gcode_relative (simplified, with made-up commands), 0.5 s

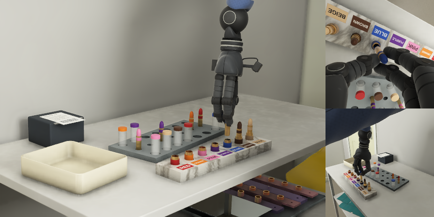R 602 -51 108, -4 18 -98, -9 98 18, 0, tips 0 -11 175, 15 15 179, -15 0 173. Camera 67 1276 472, 47 -85 -24, -87 -49 2

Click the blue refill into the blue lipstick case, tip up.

G91 G1 X-1.9 Y-0.8 Z-8.3
